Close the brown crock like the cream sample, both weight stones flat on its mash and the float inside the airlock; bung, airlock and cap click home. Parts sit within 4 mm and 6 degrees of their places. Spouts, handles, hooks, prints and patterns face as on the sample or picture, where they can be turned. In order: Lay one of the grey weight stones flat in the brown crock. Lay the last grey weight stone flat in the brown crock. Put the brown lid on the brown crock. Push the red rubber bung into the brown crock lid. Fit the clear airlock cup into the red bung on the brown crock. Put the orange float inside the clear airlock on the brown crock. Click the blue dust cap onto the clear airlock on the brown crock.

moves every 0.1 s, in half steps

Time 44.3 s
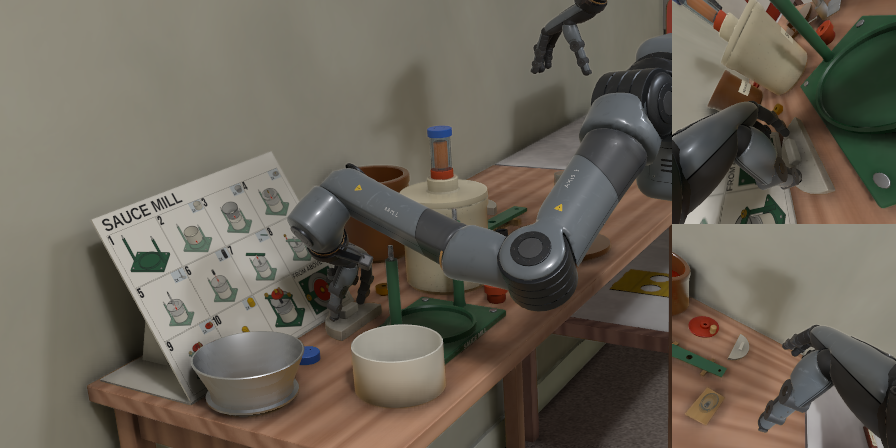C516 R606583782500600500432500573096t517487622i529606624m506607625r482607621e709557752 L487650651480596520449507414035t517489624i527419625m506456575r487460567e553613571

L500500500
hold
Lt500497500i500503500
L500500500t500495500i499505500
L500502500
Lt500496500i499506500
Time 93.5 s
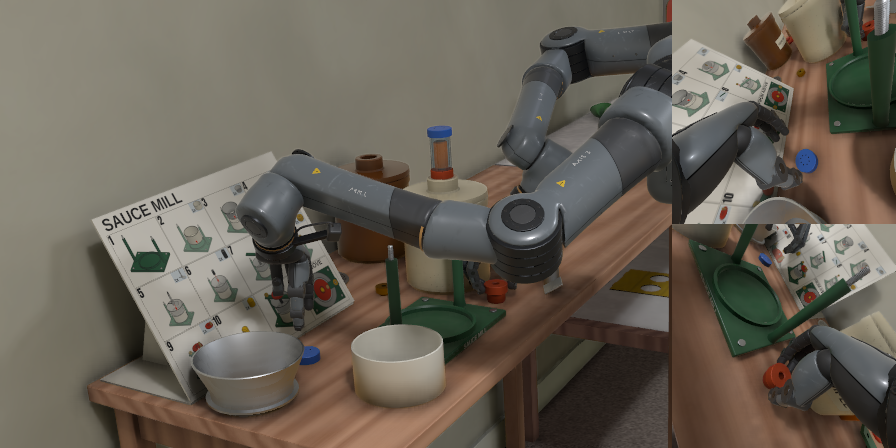C516 R550652663500599514400500504035t517518624i526571625m506568625r487540567e600570735 L470639619500600500495500400057t517490624i527417625m506416624r487460567e547599562

R500450500t502522495i499488497m500493497r500500497
R500416500t502526494i499487497m500491496
R502392499i499487496r500500497e513448513
R500378500t502525493i499485496m500488496r500500497e515446514 Le499502498
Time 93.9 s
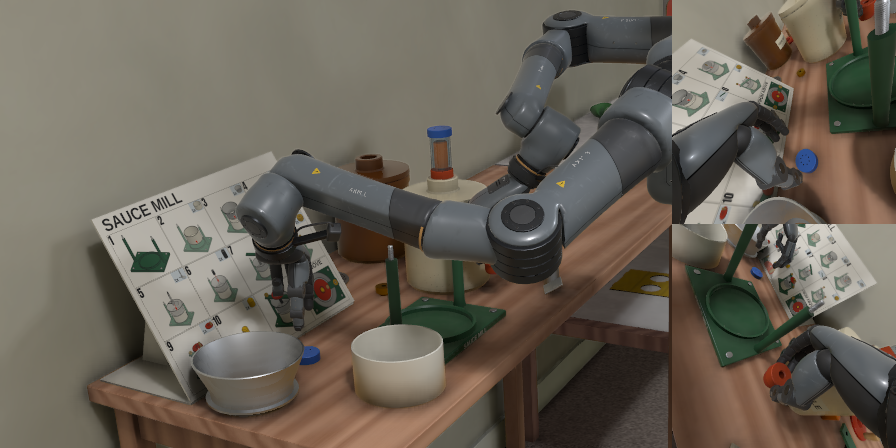C516 R550635663500599514400500504029t516523623i526569625m506567624r487540564e601561737 L470639619500600500495500400057t517490624i527417625m506416624r487460567e547600562

R499374503t503527492i499483495m500487495r500500497
R492376514500504500500t504530490i499482495m500486494r500500497
R488380523500508500500t504531490r500500497
R480382533500510500500
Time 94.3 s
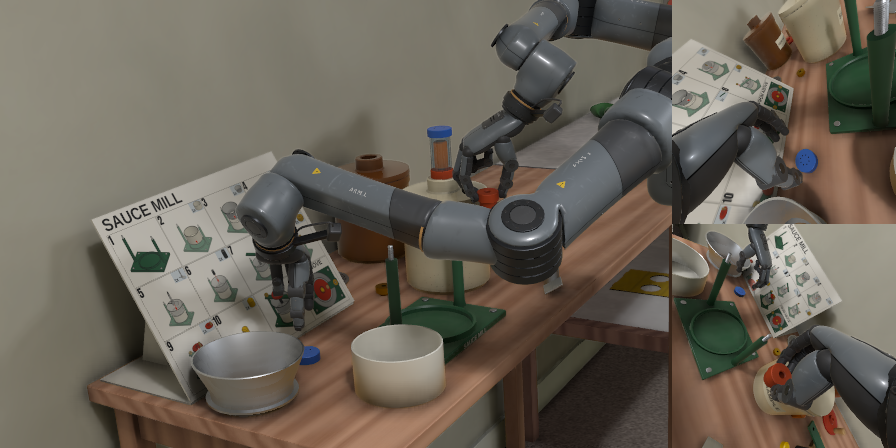C516 R549609665500599514400499507027t516523623i525568625m506566624r487540560e606549740 L470639619500600500495500400057t517490624i527417625m506416624r487460567e547600562

R474384542499510498500r500501497
R471390548499512498500
R467394555500514500500
R460408569501516502500r500501499
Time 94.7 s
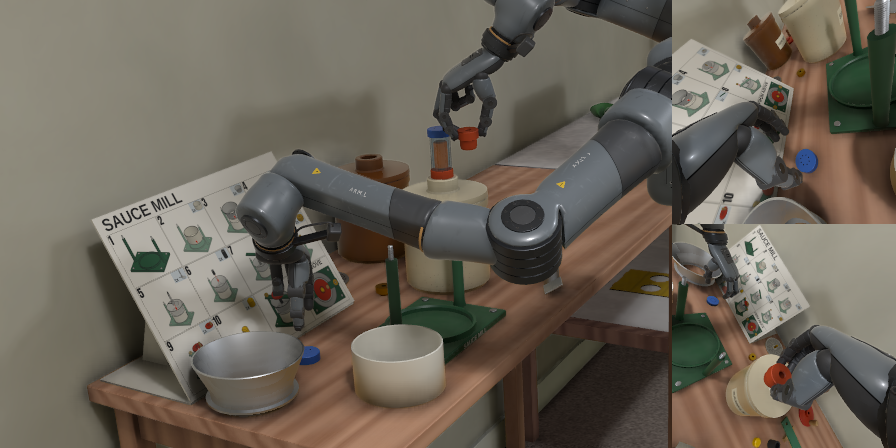C516 R543584675502599513401500516027t516524623i525567625m506566624r487541557e612540743 L470639619500600500495500400057t517490624i527417625m506416624r487460567e547600562

R452428583500520500500
R445460594500524500500
R440490602500526500500
R437516605500526500500
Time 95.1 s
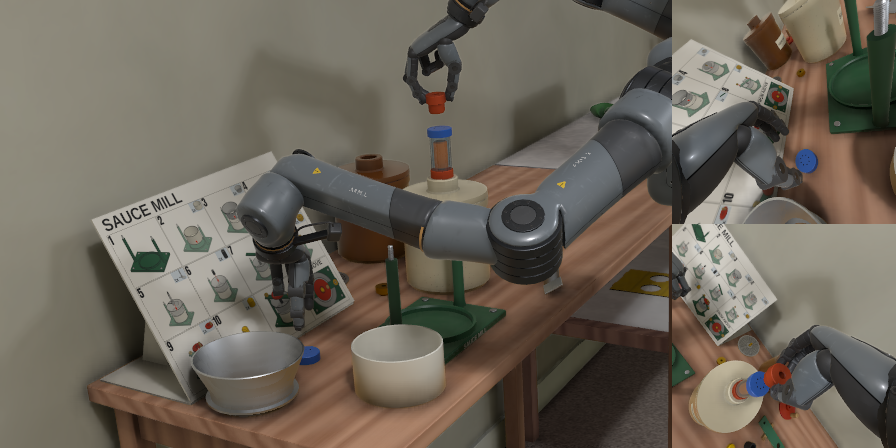C516 R531574695505599512405500533027t516524623i525567625m506566624r486542557e615538745 L470639619500600500495500400057t517490624i527417625m506416624r487460567e547600562

R438532603501526502500
R442542598501526502500
R442548598501526502500
R440552599501526502500
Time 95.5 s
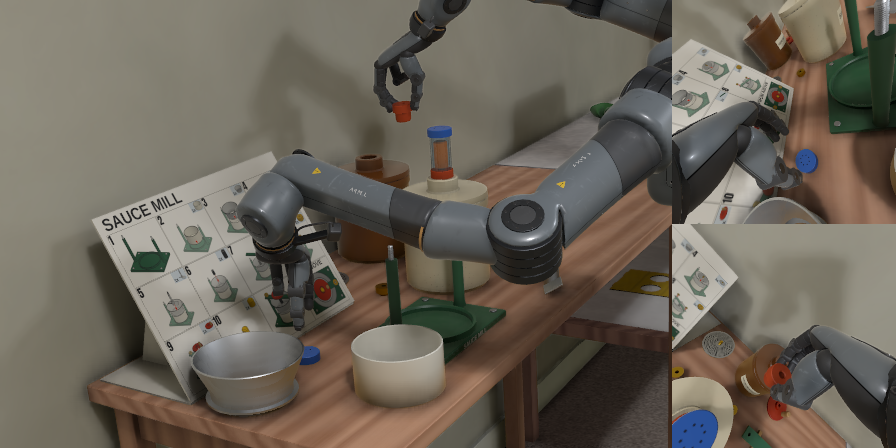C516 R518582717507599511414500551027t516524623i525567625m506566624r486542557e613543745 L470639619500600500495500400057t517490624i527417625m506416624r487460567e547600562

R441552596501524502500
R445550591503522501500
R451546581503520501500
R464538557501516502500
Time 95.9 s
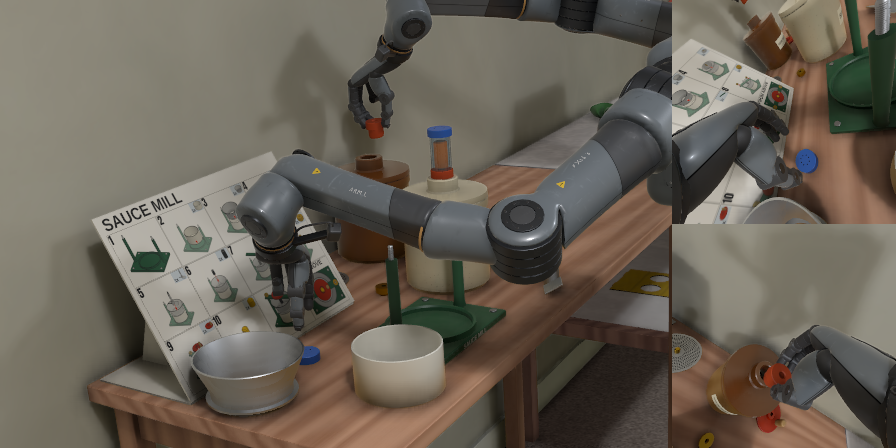C516 R506593736509599510424501565027t516524623i525567625m506566624r486542557e607549741 L470639619500600500495500400057t517490624i527417625m506416624r487460567e547600562

R480528533501510502500
R491514512
hold
hold
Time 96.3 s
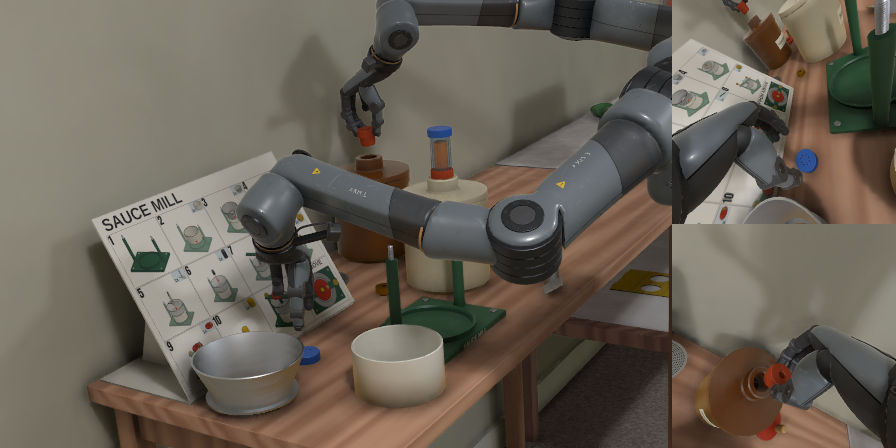C516 R503597741509599510427500568027t516524623i525567625m506566624r486542557e605551739 L470639619500600500495500400057t517490624i527417625m506416624r487460567e547600562

hold
hold
R500510500493500500500
R500518500487500498500
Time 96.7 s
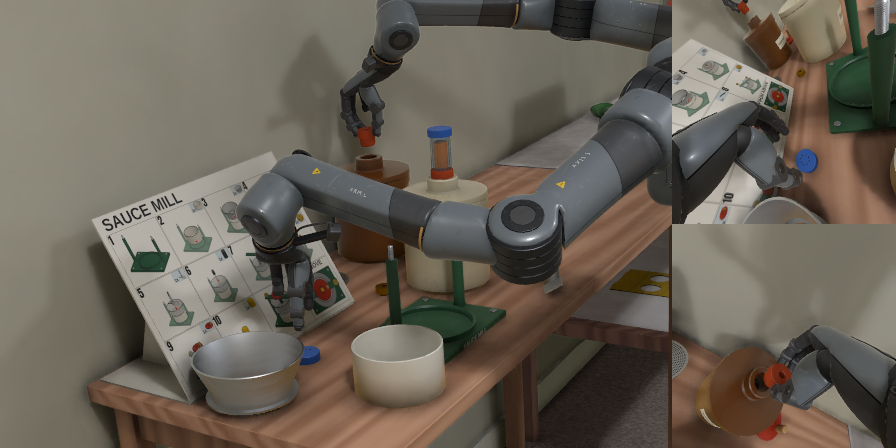C516 R503598741509599508427501568027t516524623i525567625m506566624r486542557e605552740 L470639619500600500495500400057t517490624i527417625m506416624r487460567e547600562

R500526500490500499500
R499528498495500499500
R501528497497500499500
R500522500
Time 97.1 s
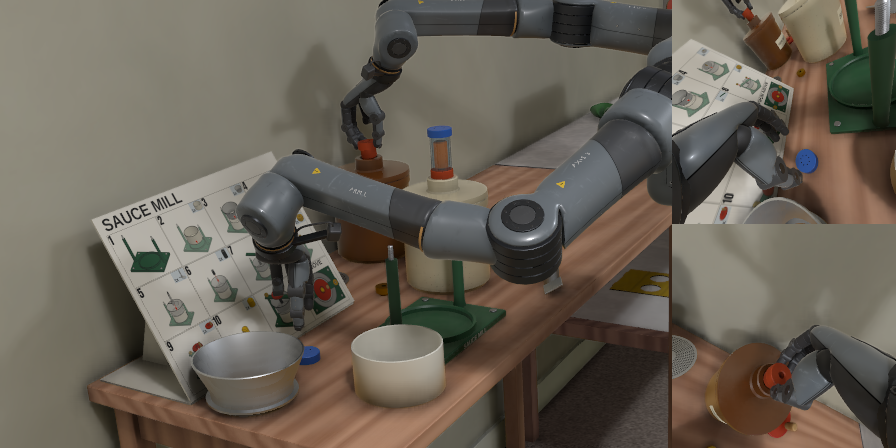C516 R503603740510599503427506568028t516523623i525568625m506566624r486542557e605555740 L470639619500600500495500400057t517490624i527417625m506416624r487460567e547600562

R500520500
R501518497
R501510497 L501500497
Rt505531490i498481494m500486495r500501500
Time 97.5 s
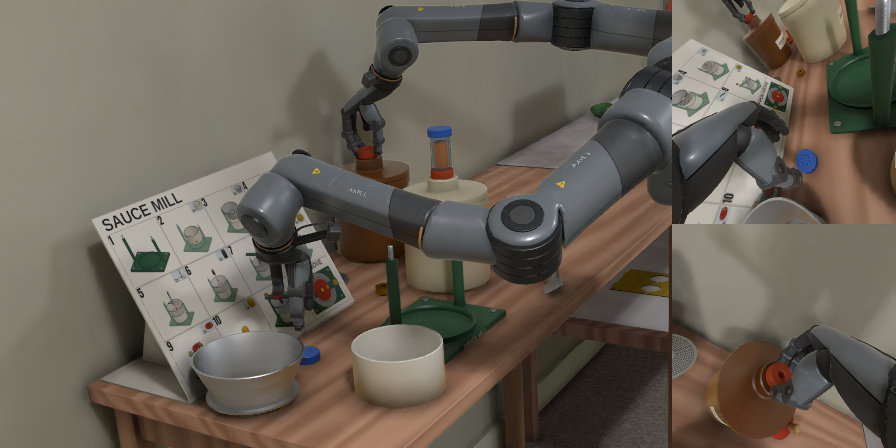C516 R503606741510599503427505568029t516523623i526569625m506567624r486542557e605556741 L470639619500600500495500400057t517490624i527417625m506416624r487460567e547600562

hold
hold
R501512497
R501520497
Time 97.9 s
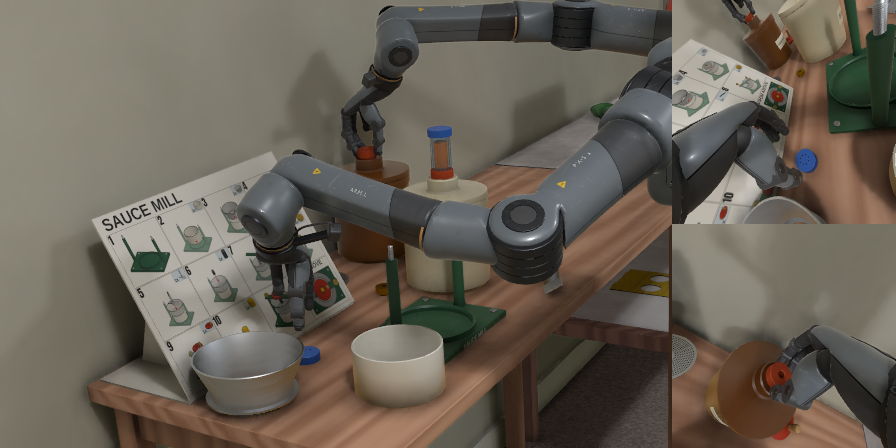C516 R503606741509599503427505568030t516522624i526570625m506567624r486543557e605556741 L470639619500600500495500400057t517490624i527417625m506416624r487460567e547600562

R502528496
R501534497
Rt504532489
R502534499
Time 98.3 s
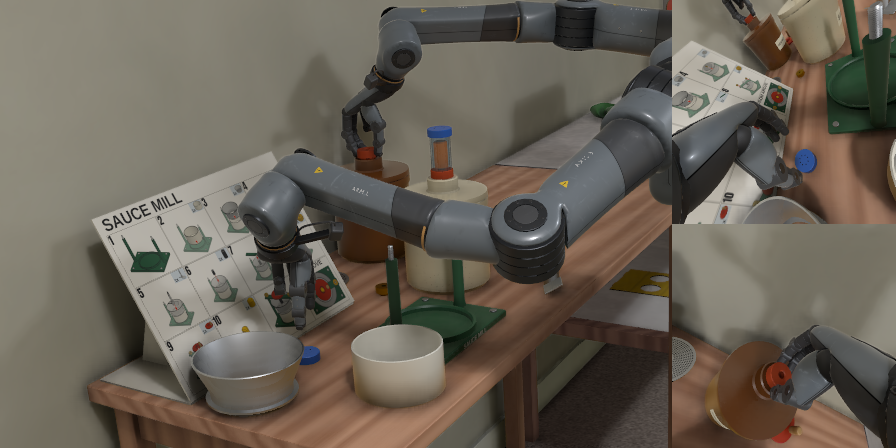C516 R503607741507600504427502568030t516522624i526570625m506567624r486543557e605556741 L471639619499600500495500400057t517490624i527417625m506416624r487460567e547600562

hold
hold
R502520499
R502510499t504525493i499486497m500489496
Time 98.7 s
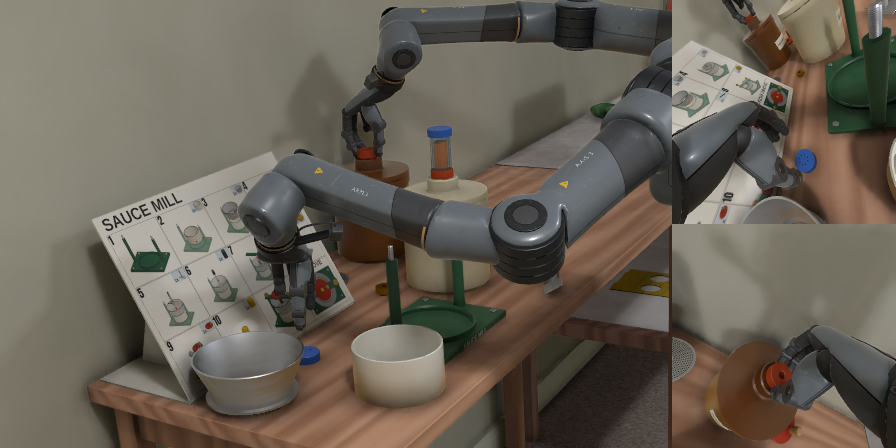C516 R503607741507600504427502568030t515522624i526570625m506567624r486543557e605556741 L471639619499600500495500400057t517490624i527417625m506416624r487460567e547600562

R502504499t501509499i500495499m500496499
R502500499t500499500i500501500m500501500 L499500503
R502498499t500499500i500501500m500501500
Rt500499500i500501500m500501500
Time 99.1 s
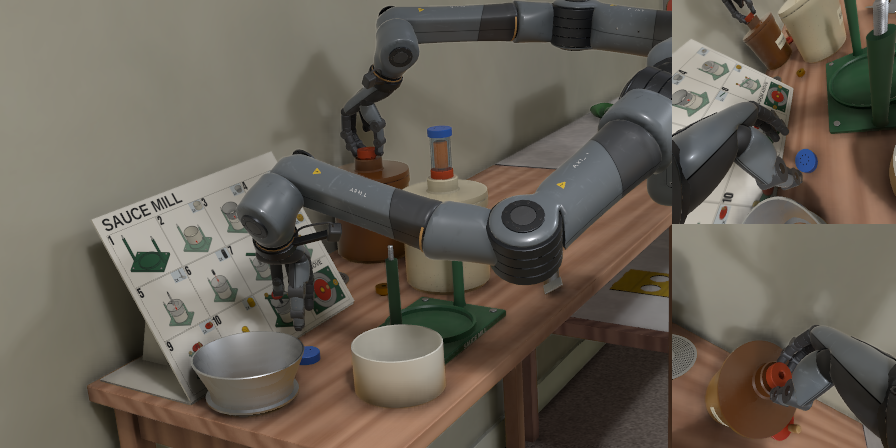C516 R503607741510599503427505568034t515520624i526572625m506569625r486543557e605556741 L470639619500600500495500400057t517490624i527417625m506416624r487460567e547600562

R502498499t500498500i500502500m500502500
Rt500495500i500505500m500505500r500499501 L500500500
Rt501494500i501509500m500510500r500499505
Rt501496500i501506500m500508500
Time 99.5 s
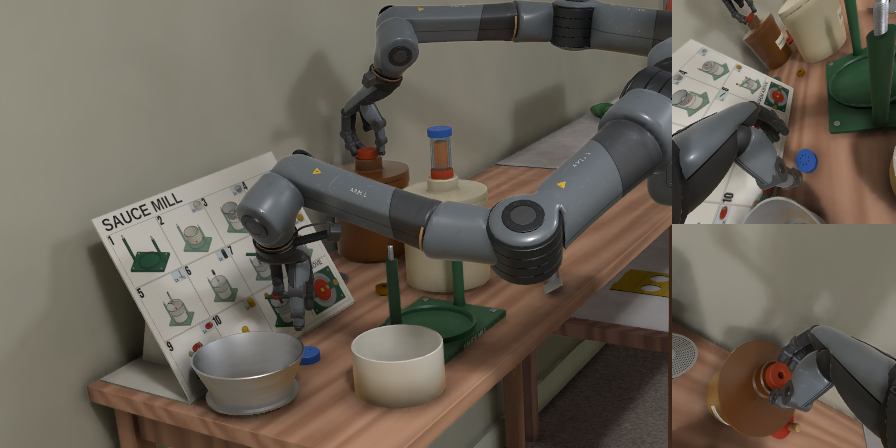C516 R503606740510599503427505568044t515516624i526577625m506575625r487542558e605556740 L470639619500600500495500400057t517490624i527417625m506416624r487460567e547600562

Rt501499500i500502500m500504500r500499505
Ri500499500r500499505
Rt501501500r500499504
Rr500499503
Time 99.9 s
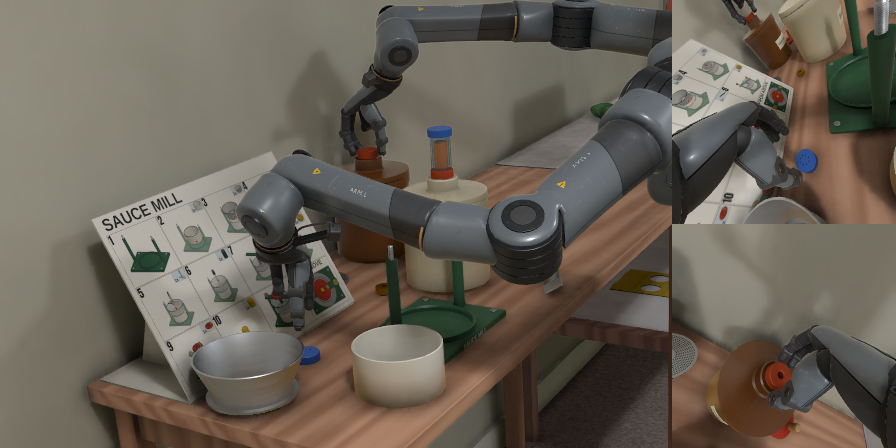C516 R503606740510599503427505568048t516515624i526579625m506579625r487541565e605556740 L470639619500600500495500400057t517490624i527417625m506416624r487460567e547600562

R502498499 L500498500
R502480499 L500486500
R505462501t500497500i500502500m500502500 L500478500
R527460507501504502500i500503500m500503500 L502494499
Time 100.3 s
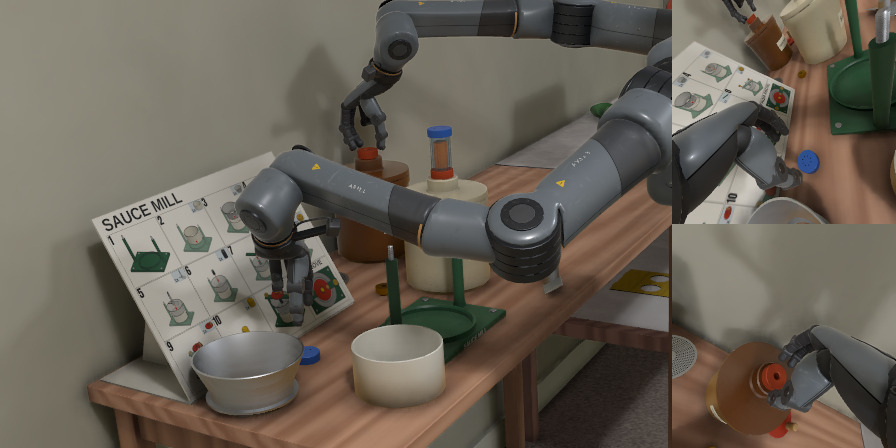C516 R503602740510599503427505568048t517515624i526579625m506579625r487540566e605554741 L470637619500600500495500400057t517490624i527417625m506416624r487460567e547599562

R555472514501510502500t500497500 L502516499
R585492521499516503500e568492559 L501516502
R607510527499520503500e587498567
R621522530499520503500e596498563 L501500502
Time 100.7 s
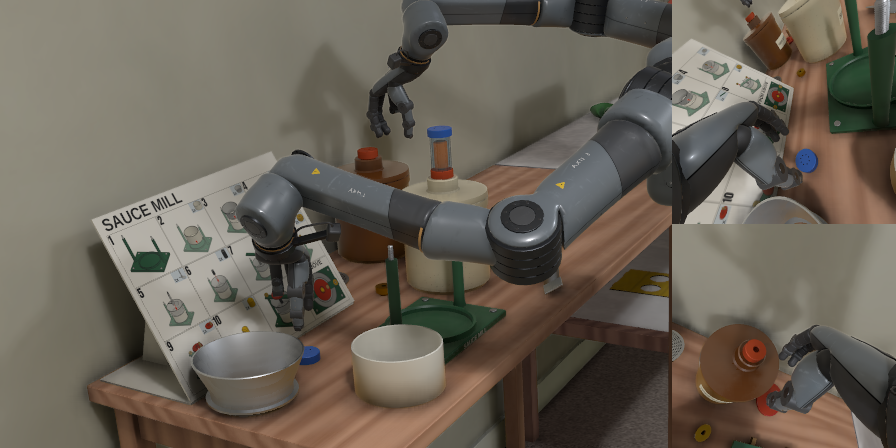C516 R520600745508600503434503575054t517512624i527582625m506582625r487540566e619551752 L470639619500600500495500400057t517490624i527417625m506416624r487460567e547600562

R622530529501520502500e597500553
R621536527501522502500
R619536527499522503500 L501500497
R619534527498522501500
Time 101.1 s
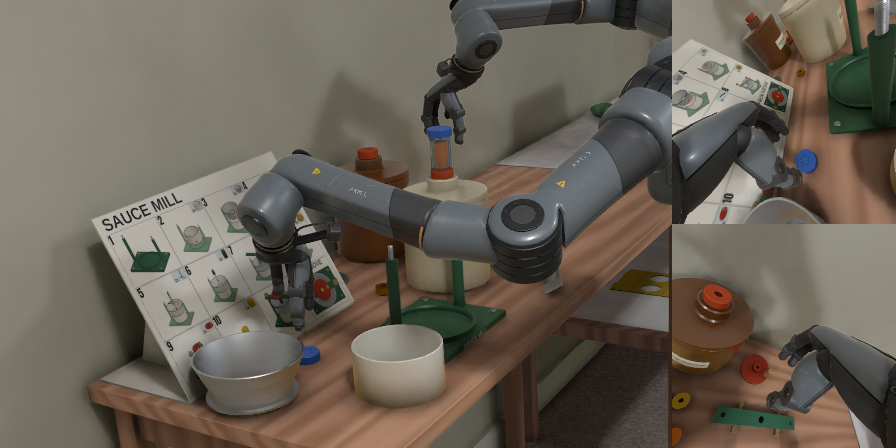C516 R545607751505600502446501584054t517512624i527582625m506582625r487540566e640551762 L470639619500600500495500400057t517490624i527417625m506416624r487460567e547599562

R620534528498522501500
R620536528499522503500
R621536527499522503500
R622536529498522501500 L501500502
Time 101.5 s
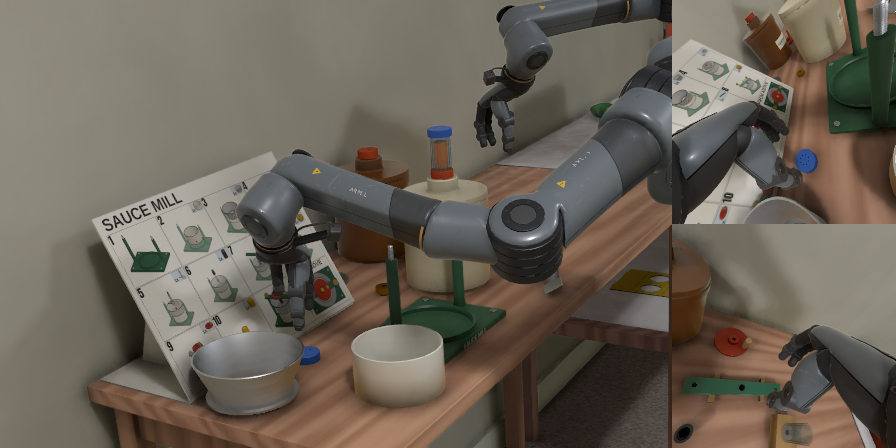C516 R571614757502600501460500592054t517512624i527582625m506582625r487540566e663551765 L470639619500600500495500400057t517490624i527417625m506416624r487460567e547599562

R620534528498522501500
R612532526500520500500
R602528523500518500500
R578522516498514501500
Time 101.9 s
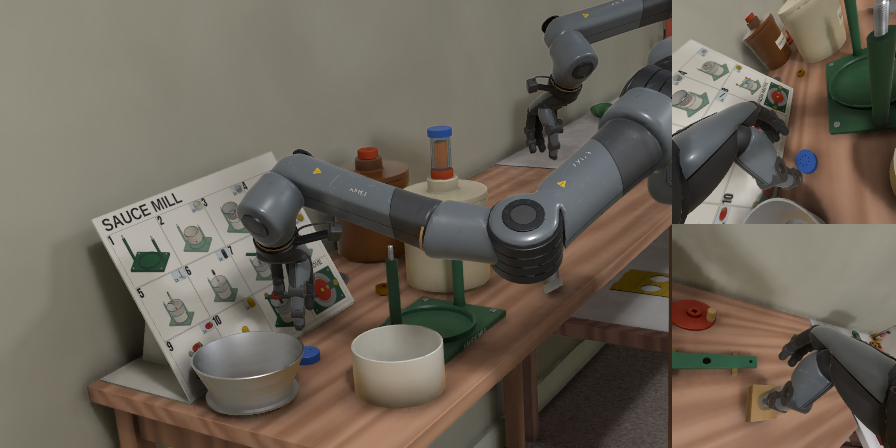C516 R595621763500600501474500597054t517512624i527582625m506582625r487540566e685547759 L470639619500600500495500400057t517490624i527417625m506416624r487460567e547600562

R548514511498510501500 L499500498
R522508505
R507502503
hold
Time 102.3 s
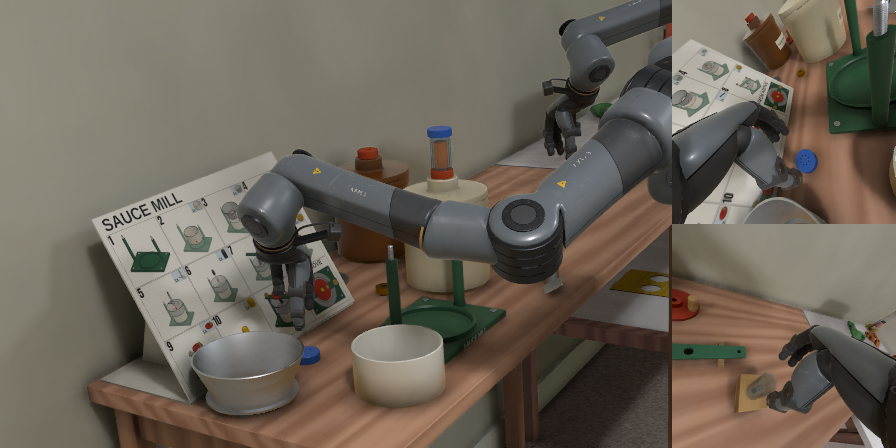C516 R601623765500600500479500598054t517512624i527582625m506582625r487540566e691546756 L470639619500600500495500400057t517490624i527417625m506416624r487460567e547599562

hold
R502500499
hold
hold
hold
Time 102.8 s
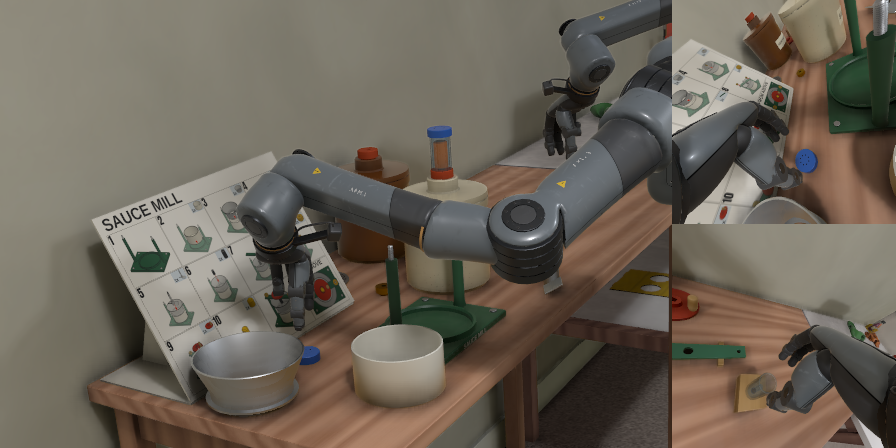C516 R601623765500600500479500598054t517512624i527582625m506582625r487540566e691546756 L470639619500600500495500400057t517490624i527417625m506416624r487460567e547599562

R501524502
R501548502
R500562500
R500564500
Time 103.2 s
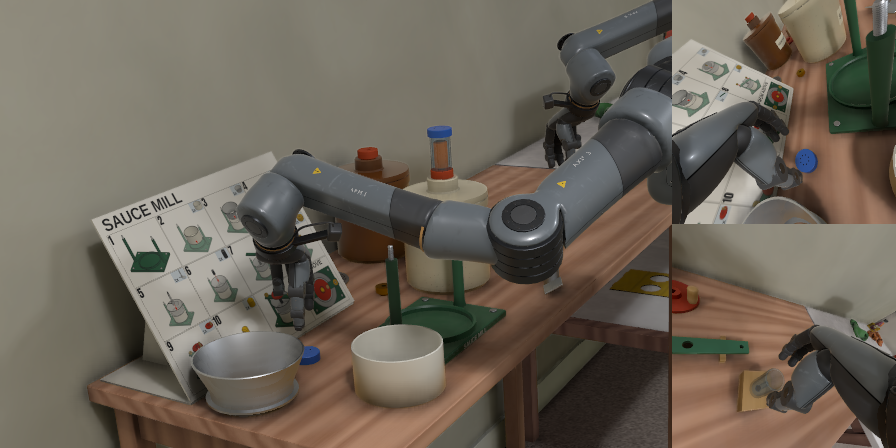C516 R602631765500600500479500598054t517512624i527582625m506582625r487540566e688548758 L470639619500600500495500400057t517490624i527417625m506416624r487460567e547599562

R500552500
R500536500
R502518499
hold
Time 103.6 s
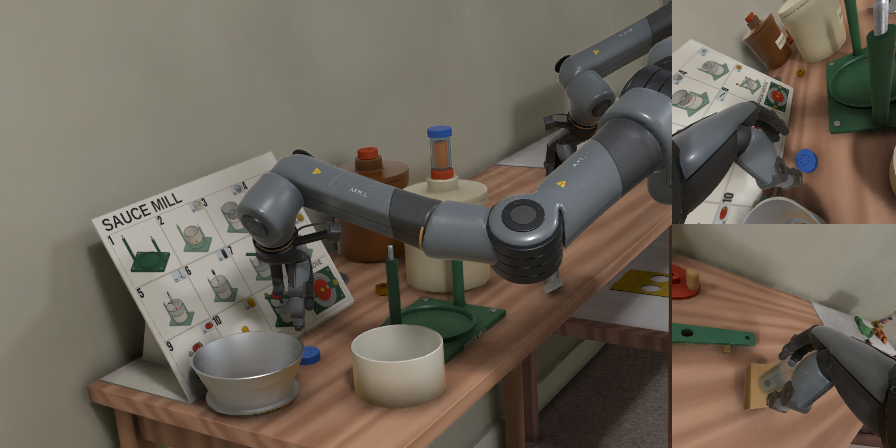C516 R602640765500600500479500598054t517512624i527582625m506582625r487540566e685552760 L470639619500600500495500400057t517490624i527417625m506416624r487460567e547599562

hold
hold
R500500500t500505500i500495500m500495500
hold
R500502500t500505500i500495500m500495500
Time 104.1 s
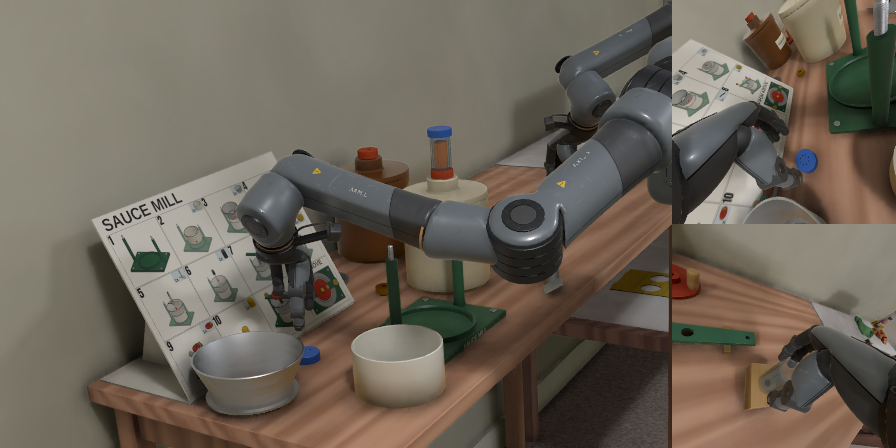C516 R602640765500600500479500598047t517515624i526578625m506578625r487540566e685552760 L470639619500600500495500400057t517490624i527417625m506416624r487460567e547599562

Rt500504500i499494500m500495500
Rt500504500i499494500m500495500
Rt500504500i499493500m500495500
Rt500504500i499493500m500495500
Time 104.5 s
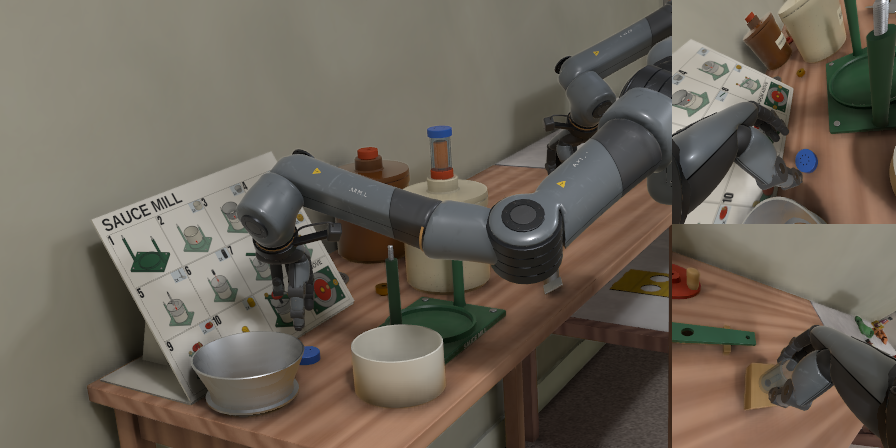C516 R602640765500600500479500598036t517520624i526571625m506572625r487540566e685552760 L470639619500600500495500400057t517490624i527417625m506416624r487460567e547599562

Rt500505500i499493500m500495500
Rt500500499i500498500m500495500
Ri500499499m500495500
Rm500495500
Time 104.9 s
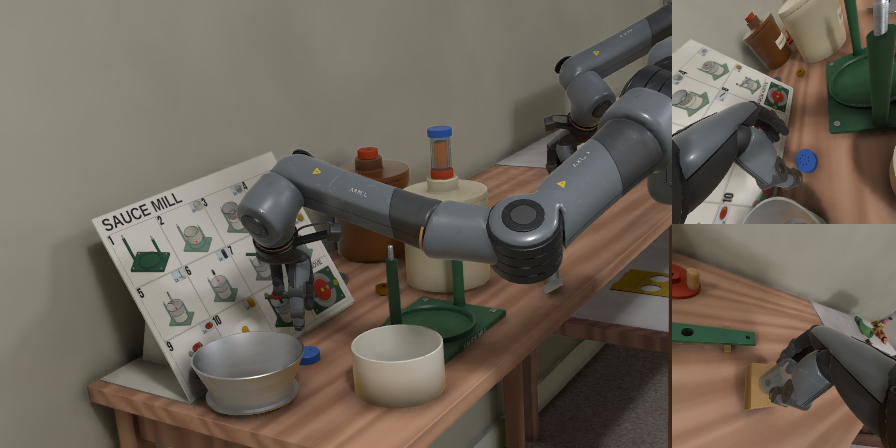C516 R602640765500600500479500598032t516519623i525568625m506566625r487540566e685552760 L470639619500600500495500400057t517490624i527417625m506416624r487460567e547599562

R500496500m500495500
R500482500t501506500i500496499m500498499
R500466500t501517497i499491498m500495497r500500498
R500454500t502521496i499490498m500493497r500500497
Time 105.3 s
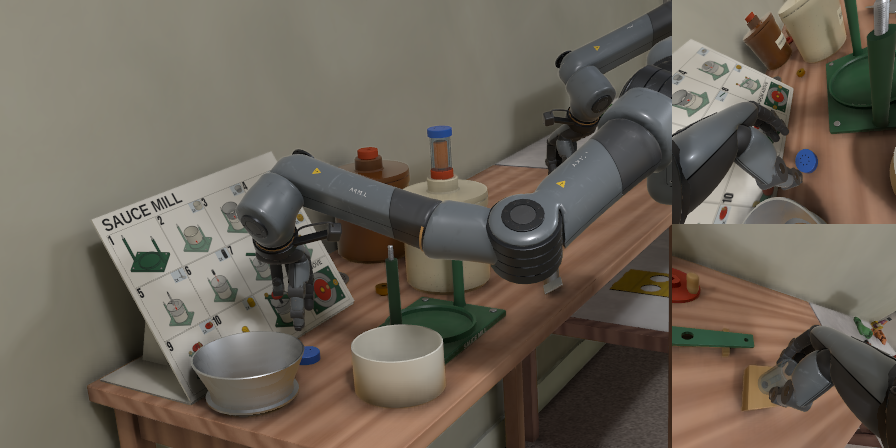C516 R601636765500600500479500598029t517520623i525567625m506564624r487540566e687550759 L470639619500600500495500400057t517490624i527417625m506416624r487460567e547599562

R496446498m500493497
R473446493500498500500t502520496i499488497m500491497r500500497
R446450488500494500500r500500497
R419452481500492500500t502520495e436506525
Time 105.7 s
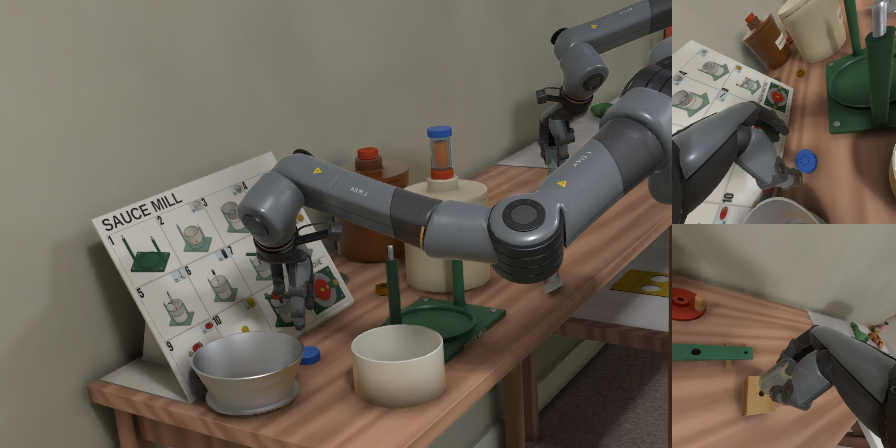C516 R596625763500600500477500597027t516522624i525567625m506564624r487540562e685549760 L470639619500600500495500400057t517490624i527417625m506416624r487460567e547599562

R403450479500490500500t502521495r500500497e418504526
R395448477500488500500i499487496m500491496
R397450476500488500500t502524494i499486496m500490496r500501497
R399450476501490502500
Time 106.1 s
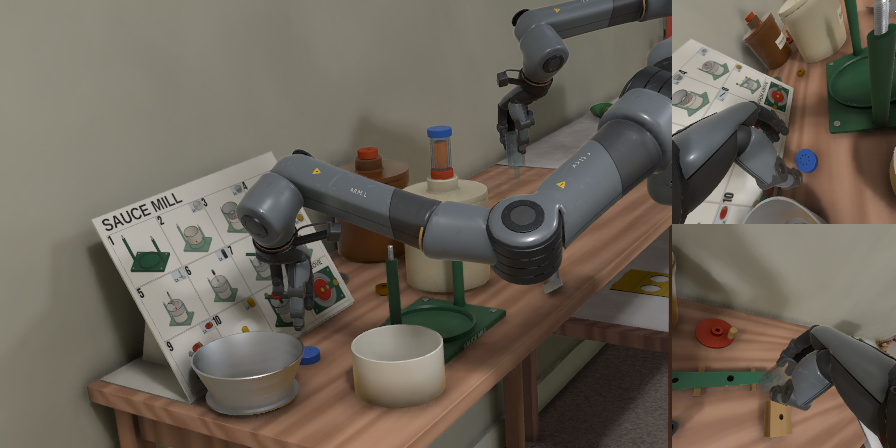C516 R574614758500600500469500595027t516522624i525567625m506564624r487541559e666550764 L470639619500600500495500400057t517490624i527417625m506416624r487460567e547600562

R401450478501490502500t503525493i499486496
R398450477500490500500t503526492i499485495m500489495r500501499
R397450476500490500500
R397450476501490502500r500501499
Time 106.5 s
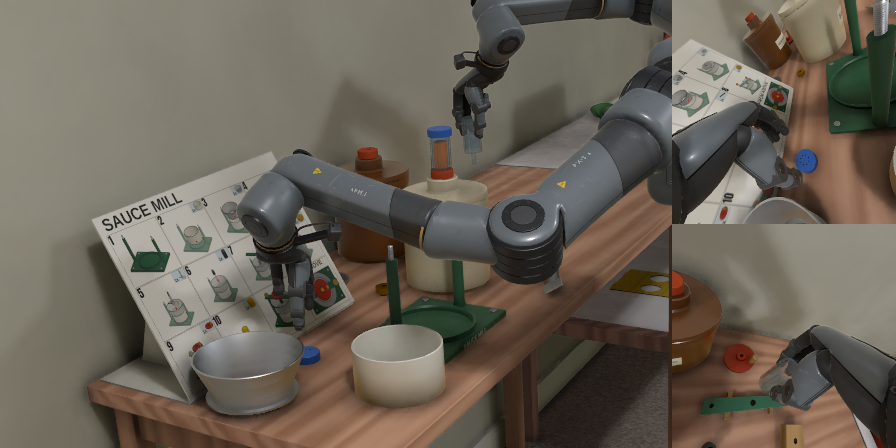C516 R552603753501600500462500593027t516522623i525567625m506564624r487542557e645550763 L470639619500600500495500400057t517490624i527417625m506416624r487460567e547600562

R399452476501488502500
R399452476499488503500
R397450476499490503500
R395450477501490502500
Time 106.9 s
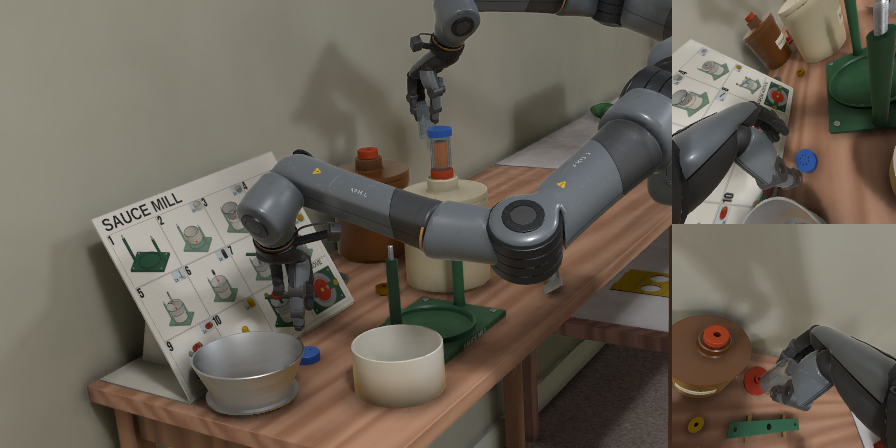C516 R530593747501600499455501589027t516522623i525567625m506563624r486542556e626548756 L470639619500600500495500400057t517490624i527417625m506416624r487460567e547600562

R395452477501488502500
R402458477501490502500 L500500500
R411466481502492503500
R434482488500492504500
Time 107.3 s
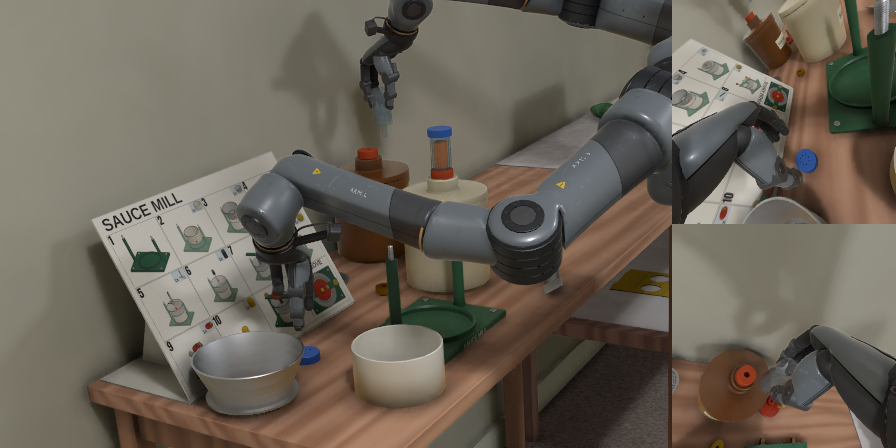C516 R509584742501600500449501586027t516522623i525567625m506563624r486542556e609546742 L470639619500600500495500400057t517490624i527417625m506416624r487460567e547600562

R459496494
R481502500501498502500
hold
hold
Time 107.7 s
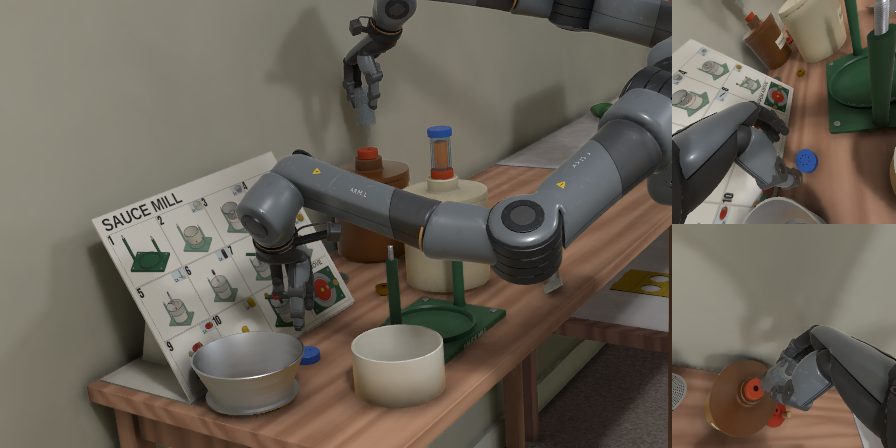C516 R503583741500600500446500584027t516522623i525567625m506563624r486542556e604546738 L470639619500600500495500400057t517490624i527417625m506416624r487460567e547600562

hold
hold
R497514499497500499500
R495528499496500498500
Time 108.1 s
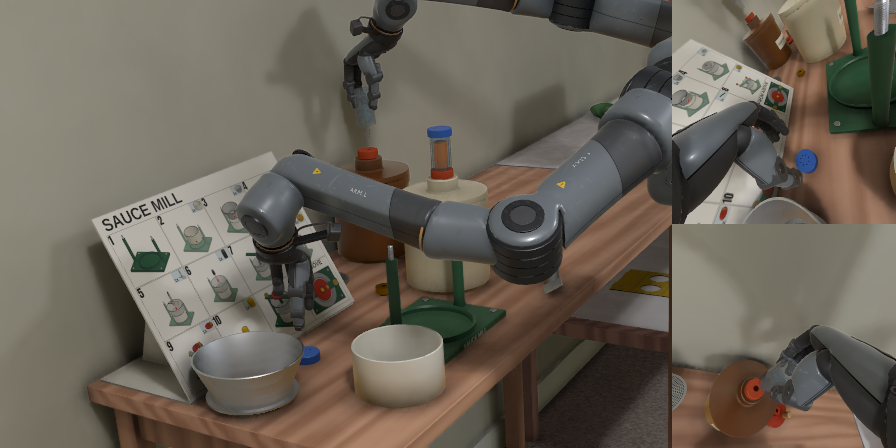C516 R503584741500600499446501584027t516522623i525567625m506563624r486542556e604547738 L470639619500600500495500400057t517490624i527417625m506416624r487460567e547600562

R496534500
R498530501
R500526500
R502524499
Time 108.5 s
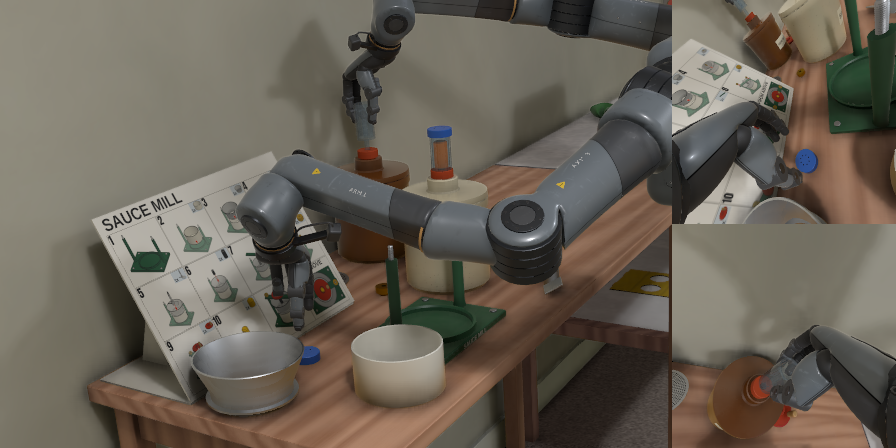C516 R502591741501600499446502584027t516522623i525567625m506563624r486542556e604550738 L470639619500600500495500400057t517490624i527417625m506416624r487460567e547600562

R502524499
R500518500
R500510500
hold
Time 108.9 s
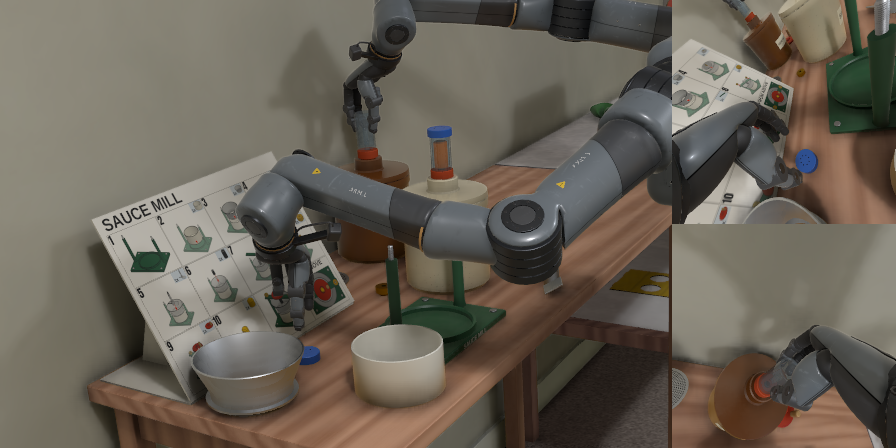C516 R502595741501600499446502584027t516522623i525567625m506563624r486542556e604551738 L470639619500600500495500400057t517490624i527417625m506416624r487460567e547600562

hold
hold
R500510500t504526493m500490496
R502520499
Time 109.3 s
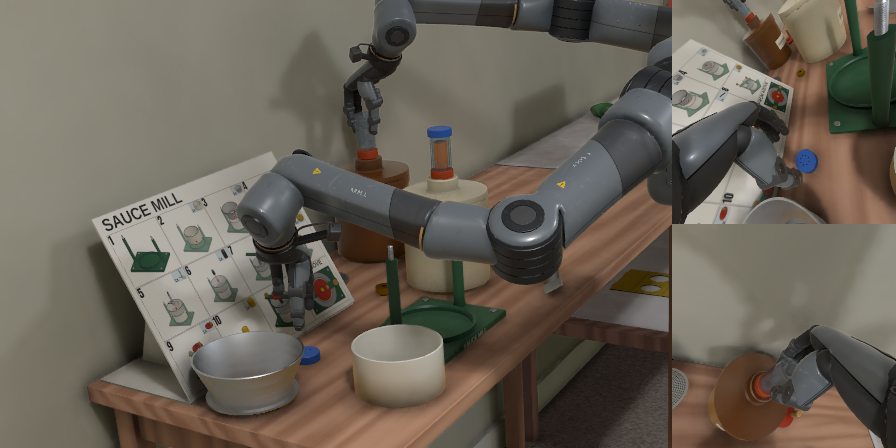C516 R502596741501600499446501584027t516522623i525566625m506563624r486542556e604552739 L470639619500600500495500400057t517490624i527417625m506416624r487460567e547600562

R502524499
R500532500
R497532499
R497530499498500497500i499486496m500489495
hold
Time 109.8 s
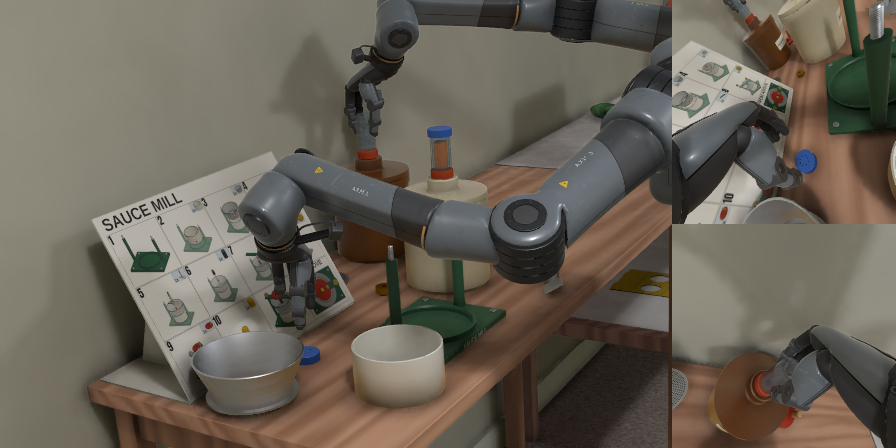C516 R503596741500600499447501585027t516522623i525566624m506563624r486542556e604552739 L471639619499600500495500400057t517490624i527417625m506416624r487460567e547600562

hold
R497518499 L496490500
R497508499t502520495i499489497m500491497 L496480500
R497504499t501507499i500496499m500497499 L497496502
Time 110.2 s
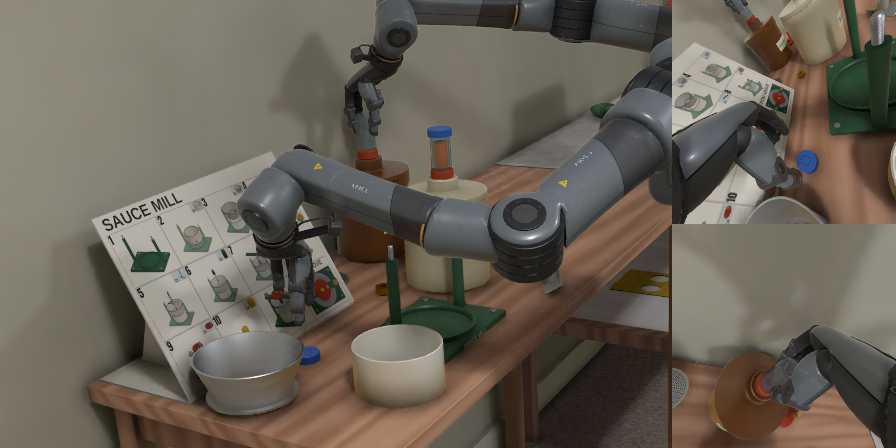C516 R503596741501600498447502585027t516522623i525567624m506564624r486542556e604552739 L470637619499600500495500400057t517490624i527417625m506416624r487460567e547599562

R500500500t500499500i500501500m500501500 L498516501
Rt500499500i500501500 L500518500
R499500498t500499500i500502500m500502500
R500500500t500498500i500502500m500502500 L501502502
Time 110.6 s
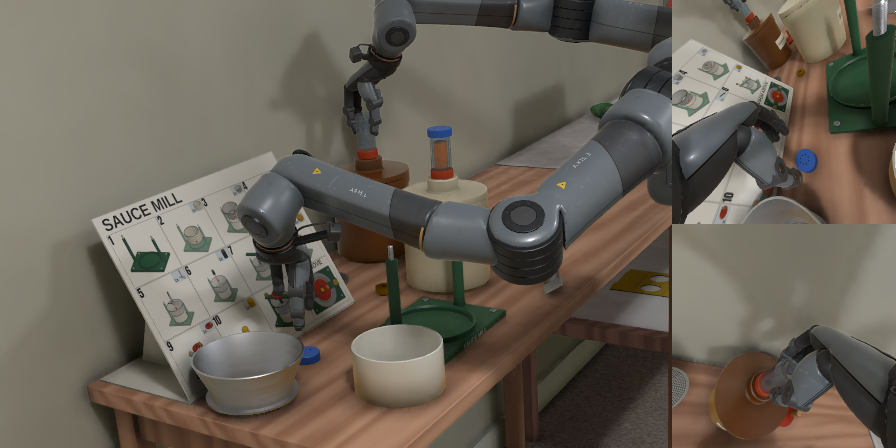C516 R502596741501600498446502584031t516519623i525568624m506565624r486542556e604552739 L470639619500600500495500400057t517490624i527417625m506416624r487460567e547600562

Rt501496500i501506500m500508500r500499502
Rt501493500i501510500m500515500r500499505
R501496502t501496500m500511501r500499505
R501478502r500499506
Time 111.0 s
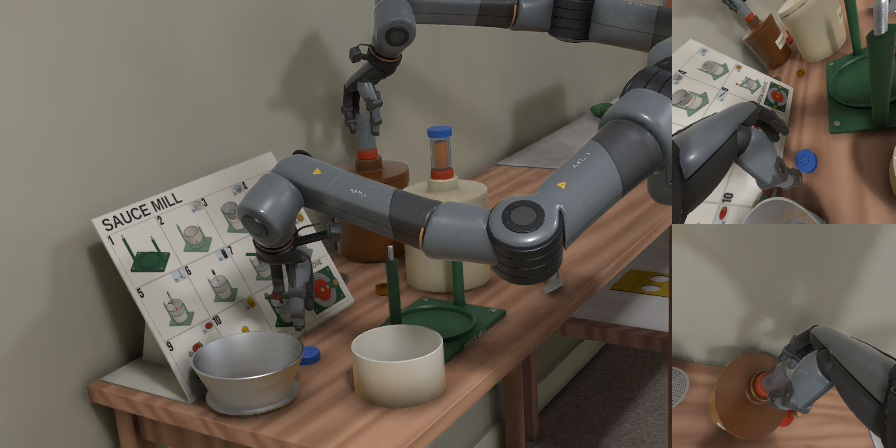C516 R502596741501600498446502584048t517514623i526578625m506578624r487541561e604552739 L470639619500600500495500400057t517490624i527417625m506416624r487460567e547600562

R502456499r500499505 L500498500
R502438499t500501500r500499504
R507430496500496500500t500504500i500497500m500497500r500500503
R529446482500484500500t500505500i500498500m500498500r500500501
